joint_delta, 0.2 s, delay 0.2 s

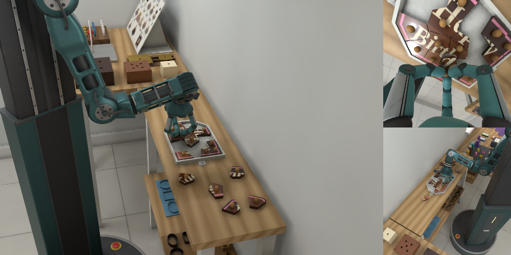R joints -65 8 95 41 -100 99, 164 345 51, 0 1 -100, 90 -43 -1, 8, tips 0 -14 135, 10 6 135, -10 6 136. Torso joints 812. Base. Camera 1023 -498 856, -58 61 -54, 71 70 3

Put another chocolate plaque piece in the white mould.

R562501465495484430492t500502499i496497497m504497497 B500500500
